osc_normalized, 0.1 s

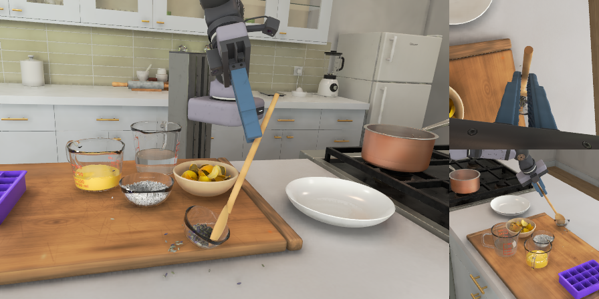R 421 -592 181, 48 -31 -82, 35 -79 51, 10. Camera 630 -1089 303, -44 85 -27, 88 48 6

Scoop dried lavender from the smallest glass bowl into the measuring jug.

[-0.003, 0.020, -0.021, -0.026, 0.077, 0.079, 1.00]
